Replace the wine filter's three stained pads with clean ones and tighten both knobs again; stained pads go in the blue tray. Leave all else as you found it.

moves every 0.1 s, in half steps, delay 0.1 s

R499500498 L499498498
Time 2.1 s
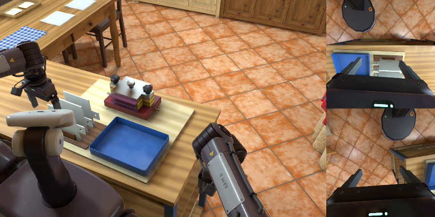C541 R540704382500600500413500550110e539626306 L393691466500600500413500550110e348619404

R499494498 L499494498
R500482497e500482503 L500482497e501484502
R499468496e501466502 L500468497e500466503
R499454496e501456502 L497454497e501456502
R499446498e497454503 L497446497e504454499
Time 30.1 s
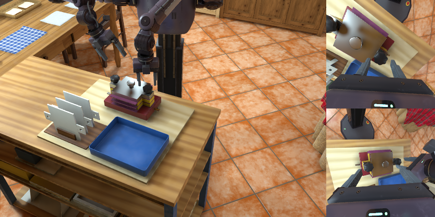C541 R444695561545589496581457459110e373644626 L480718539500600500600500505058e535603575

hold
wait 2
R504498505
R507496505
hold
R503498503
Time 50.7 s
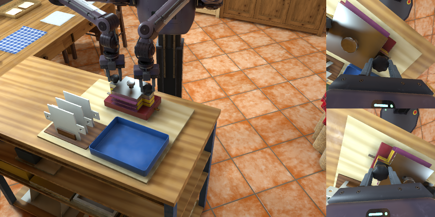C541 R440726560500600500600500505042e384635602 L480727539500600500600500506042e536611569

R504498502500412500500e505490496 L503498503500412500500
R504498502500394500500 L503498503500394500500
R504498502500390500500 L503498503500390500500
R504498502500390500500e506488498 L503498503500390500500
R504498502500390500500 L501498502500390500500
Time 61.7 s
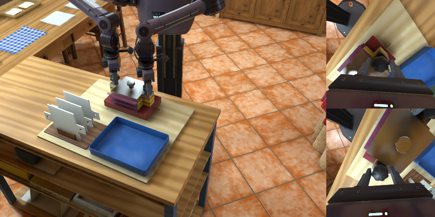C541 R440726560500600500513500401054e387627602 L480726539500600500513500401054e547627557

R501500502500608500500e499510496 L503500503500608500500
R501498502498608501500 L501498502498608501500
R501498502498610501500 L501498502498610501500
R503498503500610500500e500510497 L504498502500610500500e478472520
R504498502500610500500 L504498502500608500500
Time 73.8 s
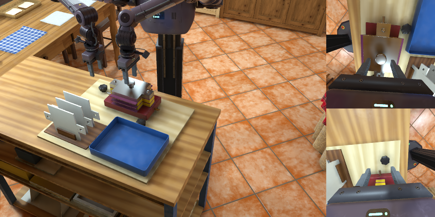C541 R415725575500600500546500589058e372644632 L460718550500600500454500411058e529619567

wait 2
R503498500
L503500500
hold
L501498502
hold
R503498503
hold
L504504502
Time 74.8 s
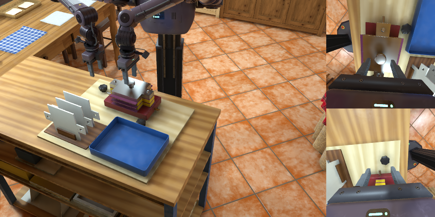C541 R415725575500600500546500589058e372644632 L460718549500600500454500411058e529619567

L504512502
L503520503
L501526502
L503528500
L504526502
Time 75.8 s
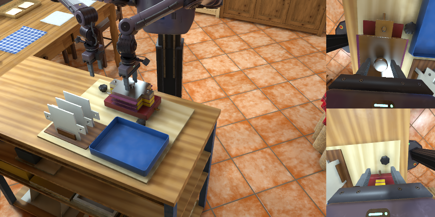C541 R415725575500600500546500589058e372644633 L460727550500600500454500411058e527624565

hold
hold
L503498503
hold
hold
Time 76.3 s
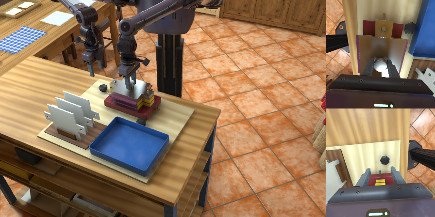C541 R415725575500600500546500589058e372644632 L460728549500600500454500411037e527624565

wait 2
L503494503
R504498502 L503486503
R510498497 L503470503
R521496494 L501452502
R534494485 L503442500
R548494474 L509434498
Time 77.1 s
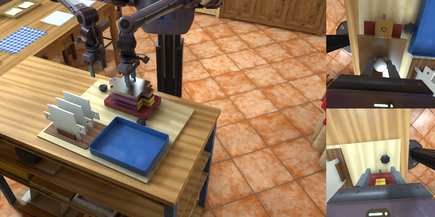C541 R418725574500600500546500589058e373641627 L460722550500600500454500411037e529621566

R559494465 L522444485
R567494462e536454417 L539462469e524480501
R568494461 L558484451e535488492
R564494464 L572494440e544494488
R550496476 L578498435e546498487
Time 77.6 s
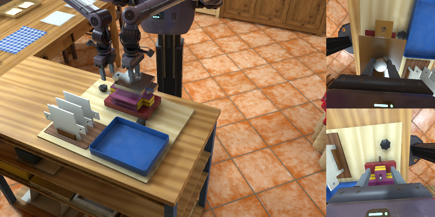C541 R434724563500600500546500589058e383630607 L469714541500600500454500411037e539616565

R530496486 L578498435e544500488
R513496497 L577498436e541502490
L577500436e537502491
L577500436e534506491
L577500436498498501500e536522484
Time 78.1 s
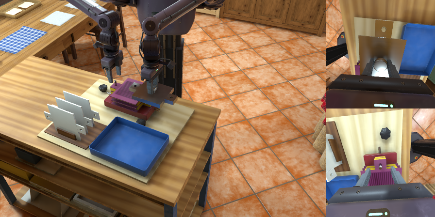C541 R440723560500600500546500589058e385629603 L491716522500600500454500411037e551616562

L572508440e537538478
L562518450e527540479
L543536468e514546479
L525550483
L511564494
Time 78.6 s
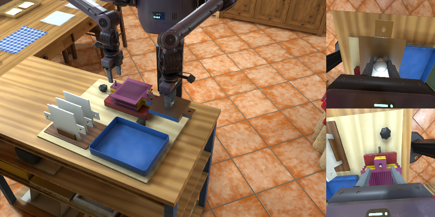C541 R440724560500600500546500589058e385629603 L507724508500600500455500411037e559627556

L503572500e491568479
L501576504e491570482
L502572506501500502500e486556488
L501556504e482538494
L501536504e486534496
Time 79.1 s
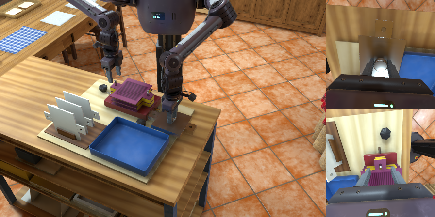C541 R440724560500600500546500589058e385629603 L507746507499600501455500411037e557642553

L501516504e495530497
L501510504500500500521
hold
hold
hold
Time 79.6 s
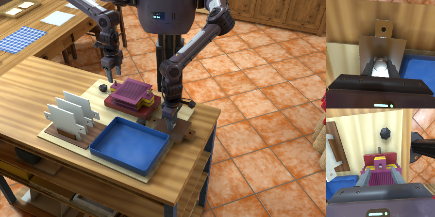C541 R440724560500600500546500589058e385629603 L507752507500600500455500411038e557646552

L504496505
hold
hold
R503498500
hold
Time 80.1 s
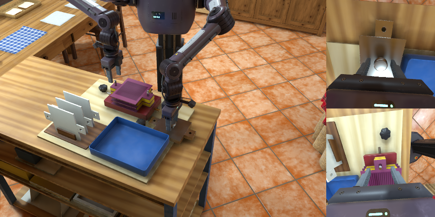C541 R440724560500600500546500589058e385629603 L507751507499600500455500411058e557646552

hold
R503502503 L503488503
R501508502 L504474505
R501516502 L508456509
R501522502 L513442516
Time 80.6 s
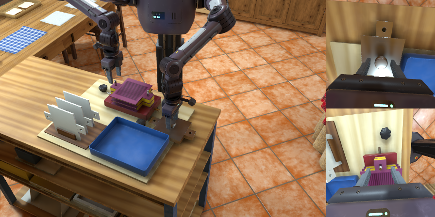C541 R440726560500600500546500589058e385630602 L508746508499600500455500411058e559643552

R503524503 L521434527
R503526503 L530434537
R503524503 L538438544
R501522502 L539444546
R503516500 L530458537e535472515
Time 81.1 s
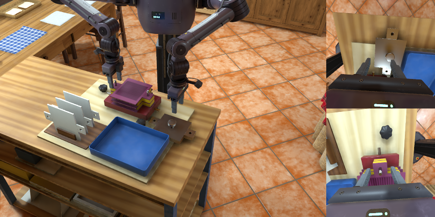C541 R440733560500600500546500589058e386633600 L515729517499600500455500411058e574632556

R503510500 L520472525
L510488512500500497500
hold
L500500503500500500500
R500498503500500500474
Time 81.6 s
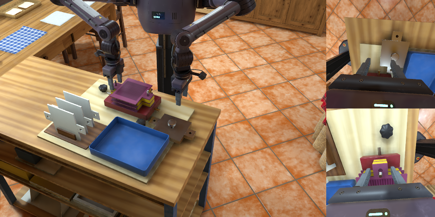C541 R440735560500600500546500589058e386634599 L518725520500600500455500411058e577629558

hold
R503498503
L501498502
hold
hold
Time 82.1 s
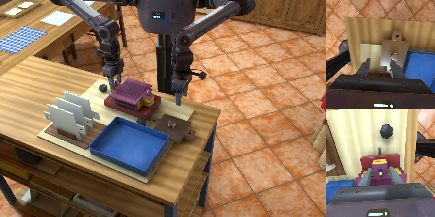C541 R440735560500600500546500589043e386634599 L518725520500600500455500411058e577629558

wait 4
R501496502
R501490502
R503476500499500498500
R504466502497500497500
R503458503
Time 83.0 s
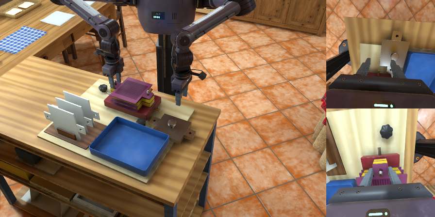C541 R440732560500600500546500589043e386633600 L518725520500600500455500411058e577629558

R501458504499500498500e498482514
R501466502
R501478502
hold
hold
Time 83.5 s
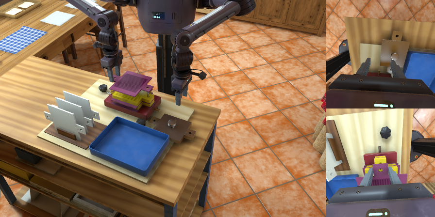C541 R440723560502600499546500589043e384630605 L518725520500600500455500411058e577629558

hold
hold
R501498492
R500498477
R498500456
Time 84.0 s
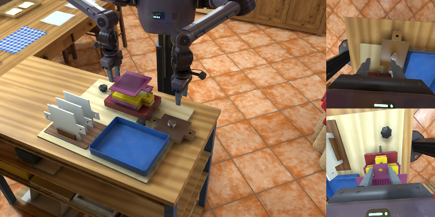C541 R440723557502600499546500589043e385629603 L518725520500600500455500411058e577629558

R494500435
R492500417e540492450
R491502405500500503500
R492504401
R498506402
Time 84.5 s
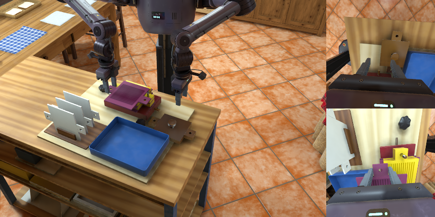C541 R437724534501600500546500589043e396628590 L518725520500600500455500411058e577629558

R505510404498500501500
R512518406e577518433
R517524407e587526433
R523528407e595536437
R523532410e601556440
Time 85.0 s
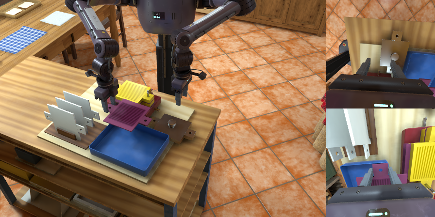C541 R440730507500600500546500589043e416634573 L518725520500600500455500411058e577629558

R520536420e605572449
R515548442
R512558460
R505566481
R503572497498498501500
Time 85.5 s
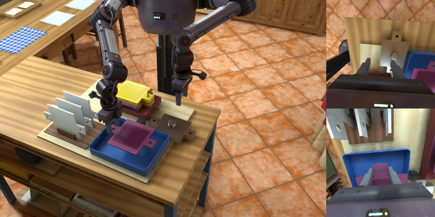C541 R444745491500600500546500589043e438652565 L518725520500600500455500411058e577629558

R499562506
R499544506
R498524507
R501510507500500500515
R498502507
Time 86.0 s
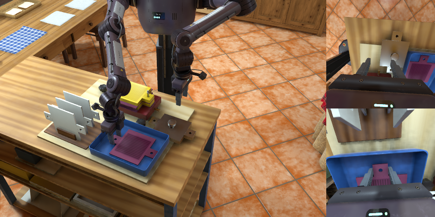C541 R444756490500600500545500589043e444662565 L518725520500600500455500411058e577629558

hold
hold
hold
hold
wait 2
R497496512
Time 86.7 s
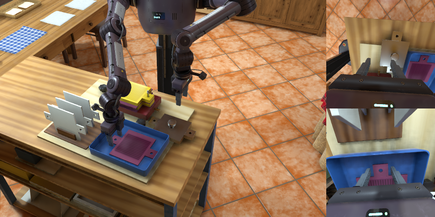C541 R444756490500600500545500589058e444663565 L518725520500600500455500411058e577629558

R497496515
hold
hold
R499498508
hold
R499492508
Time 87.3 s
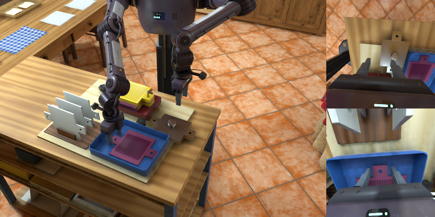C541 R444756491500600500545500589058e442661565 L518725520500600500455500411058e577629558

R499478508
R500458510 L498498504
R498432514 L491498508
R497416525 L478496515
R499418547 L459496525
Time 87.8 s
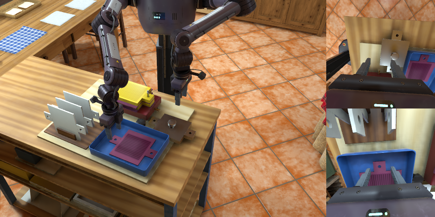C541 R444742493499600499545501589058e433649566 L516725521500600500455500411058e576629558

R500430567502502499500 L441496532
R500442587e419442537 L426496539
R502452601 L417494543
R501460607 L415494548e428500494
R498468607 L415496548
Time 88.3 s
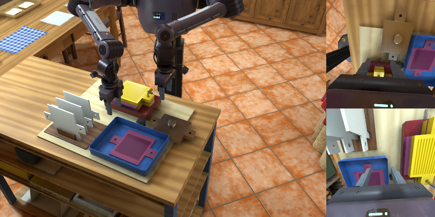C541 R444728513500600499546501589058e413636575 L498724530500600500455500411058e565630556

R494478607 L420496544
R491488610 L432496537
R485496612e447486558 L453496525
R484498611e454482560 L474498516
R487498608e454496560 L492498509
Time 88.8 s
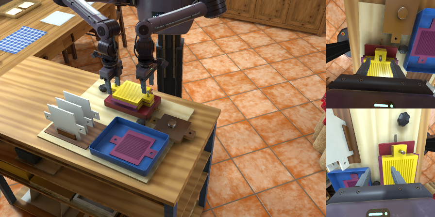C541 R441723542500600499545501589058e393631591 L479724539500600500455500411058e549631556

R489498598e459510554
R491500572e472512538
R495500542e485506523
R499500518
R502500506
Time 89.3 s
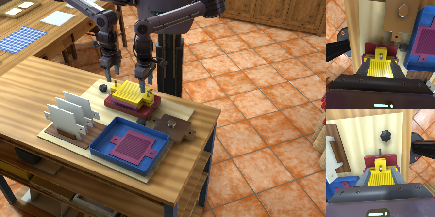C541 R438723561500600500546500589058e383632605 L479724540500600500455500411058e548631556

hold
hold
hold
hold
R502498499
R505498496
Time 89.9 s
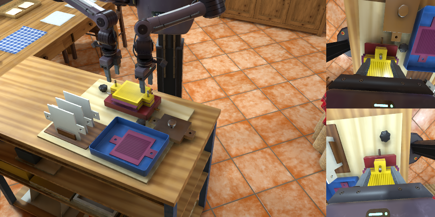C541 R438723561500600500545500589058e383632605 L479723540500600500455500411058e548631556

hold
hold
hold
R501506502 L503506503
R501516502 L503516503
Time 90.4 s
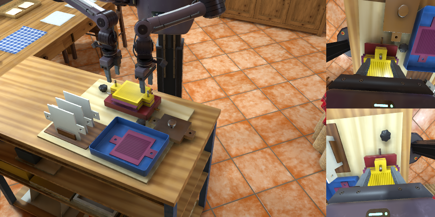C541 R438724561500600500545500589058e384632604 L479724540500600500455500411058e548631556

R501532502 L501532502
R503544500 L503544500
R503546500 L504546502
R503542503 L503542503
R503532503 L503532503
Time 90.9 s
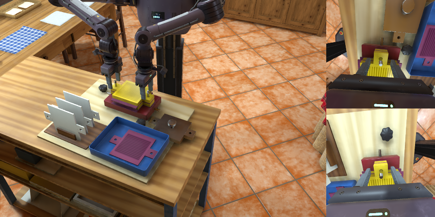C541 R438735561500600500545500589058e384637601 L479735540500600500455500411058e546637554

R503522503 L503522503e490508500
R503512503 L503514503
R501506502 L501508502
R501502502
hold
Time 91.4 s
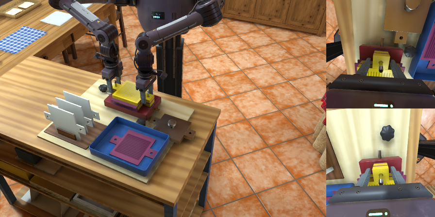C541 R438739561500600500545500589058e384639600 L478739540500600500455500411058e545639554

L504498502
R504498502500500500474 L504498502500500500474
hold
hold
hold
hold
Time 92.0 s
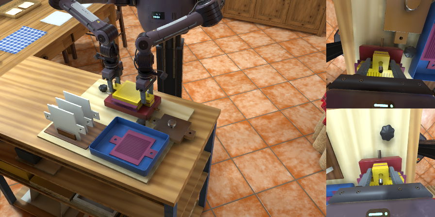C541 R438739561500600500545500589044e384639600 L479739540500600500455500411046e545639554

hold
hold
hold
R501492502e503490497 L503492503
R501482502 L503482503
R501464502 L503464503
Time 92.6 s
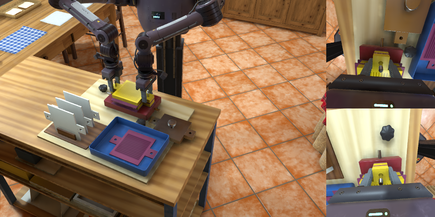C541 R438738560500600500545500589044e385637600 L479738540500600500455500411044e545638554

R503450503 L503450503
R503442503 L503442503
R503444503 L503444503
R503458500 L504458502
R503474500500500500514 L503474500
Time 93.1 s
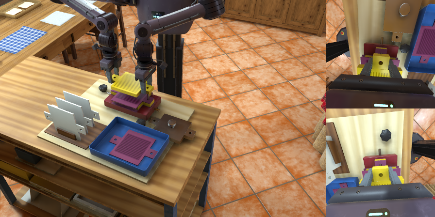C541 R438724561500600500545500589044e384633604 L479725540500600500455500411044e547631556

R501488502 L503486500
R501496502 L501494502500502500500
hold
L503498503
R503498503
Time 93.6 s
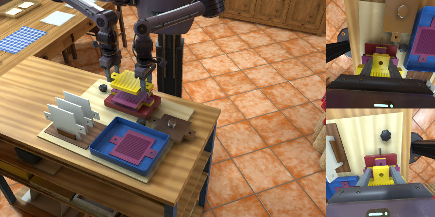C541 R438723561500600500545500589058e383632605 L479723540501600500454500411044e547630556

hold
hold
L513498497
L528498490
L552496482501500504500
R504500502 L572496475
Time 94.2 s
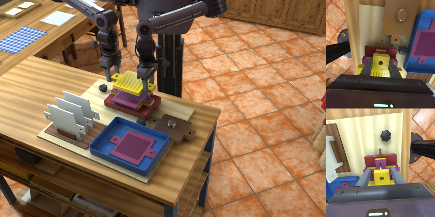C541 R438723561500600500545500589058e383632605 L484723537500600500454500411044e553630555

R506506501 L588498476501498502500e568492502
R506516501 L597498481
R504534502e507508484 L601498486
R506548501e511508478 L604498489
R507550499e511516476 L605498487
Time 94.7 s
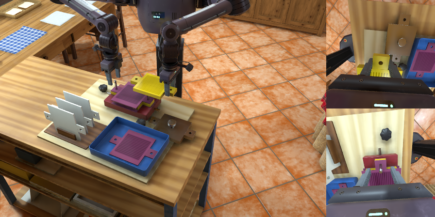C541 R439731560500600500545500589058e385634602 L511723532500600500455500411044e576628558

R507546499 L605500487
R506536501 L604500489
R503526503 L601504491e562502530
R501516502 L579524493
R500508503 L555548495
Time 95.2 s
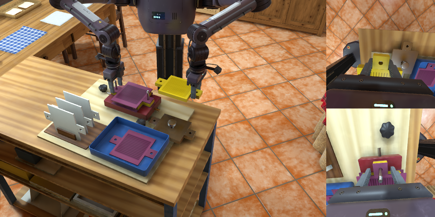C541 R440740560500600500545500589058e386638598 L538726528500600500455500411044e596629566

L530574499
L508588501
L500592503
L498584501501500502500e474540477
L500564503e482532484
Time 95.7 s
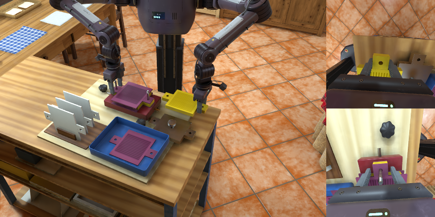C541 R440740560500600500545500589058e386638598 L541748527500600501455501411044e595639563

L498544504e492536491
L498526504e499532496
L501510502e502522499
L501500502
R501500502
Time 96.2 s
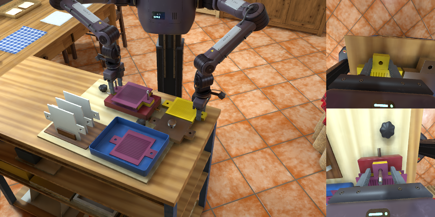C541 R440740560500600500545500589058e386638598 L542757527500600501455501411044e594647561

hold
R500498503500500500475 L498498504500500500514
R500498503
hold
hold
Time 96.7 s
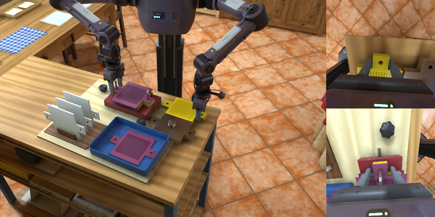C541 R440740560500600500545500589044e386638598 L541757528500600501455501411058e594647561

hold
hold
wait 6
R501492502 L498494501
R501484502499500498500 L498486501
R501466502 L498470501
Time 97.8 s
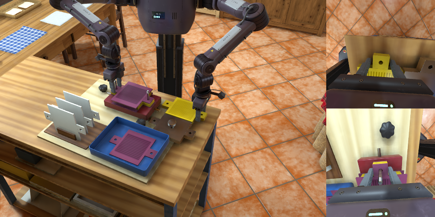C541 R440739560500600500545500589043e385638599 L541757528500600501455501411058e594646561

R501450502499500498500 L497456503
R503440503499500498500 L490444500
R501438502 L482436497
R501452502499500498500 L477428493
R500470500e501486507 L473426491
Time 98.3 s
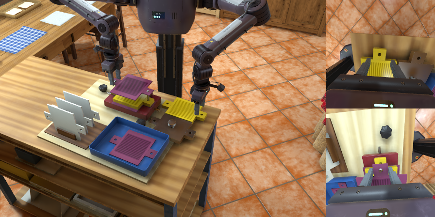C541 R440725560502600499545500589043e384633604 L538742527500600501455501411058e594639562

R498486501e503490500 L472430494e479464499
L475436494498500501500
L482452497
L489470499
L496486501
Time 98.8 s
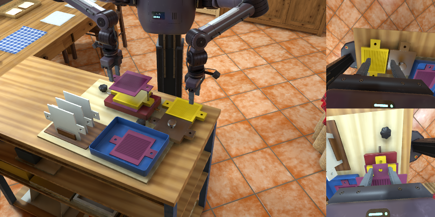C541 R440723560502600499545500589043e384632604 L531726525500600500455500411058e591632562

hold
hold
R501498492
R500498477
R496500457
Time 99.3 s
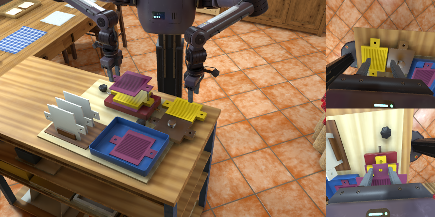C541 R440723558502600499545500589043e384632603 L531725525500600500455500411058e591632562

R493502437
R492502417501500502500e538490449
R491502405e549492440
R494502403500500503500e554498439
R496504403e559502440
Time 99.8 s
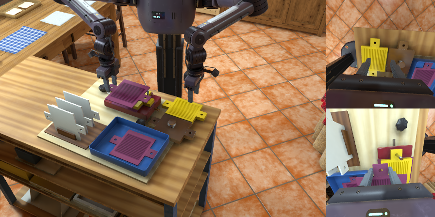C541 R437724536501600500545499589043e395630590 L531725524500600500455500411058e591632562

R505510404e567510436
R511516404e576518434
R516522405
R520524407
R522530413498500501500
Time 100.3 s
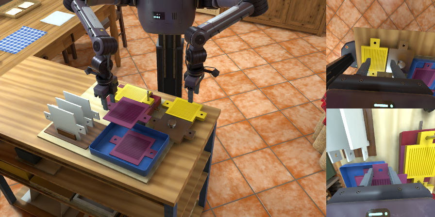C541 R440729509500600501545499589043e415636573 L531725524500600500455500411058e591632562

R521536421
R516546441
R512556460497498500500
R505566481
R500570497
